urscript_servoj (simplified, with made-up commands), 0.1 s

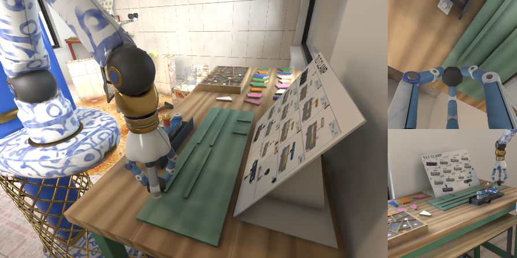R joints 14 27 3 108 -2 45 -15, 489 -91 911, 0 0 -100, 100 8 0, 37, tips 0 -27 146, 23 13 146, -23 14 146. Torso joints 522. Base. Camera 704 -356 1246, -34 79 -52, 93 36 -6
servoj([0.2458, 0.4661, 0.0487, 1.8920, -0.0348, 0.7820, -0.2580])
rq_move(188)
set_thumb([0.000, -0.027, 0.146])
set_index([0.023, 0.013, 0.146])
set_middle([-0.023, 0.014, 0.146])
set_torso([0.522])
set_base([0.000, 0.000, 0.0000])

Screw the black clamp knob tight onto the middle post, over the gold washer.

servoj([0.2179, 0.3814, 0.1293, 1.9412, -0.0779, 0.8259, -0.4219])
rq_move(214)
set_thumb([0.000, -0.017, 0.142])
set_index([0.010, 0.006, 0.141])
set_middle([-0.011, 0.006, 0.140])
set_base([0.000, 0.000, -0.0002])
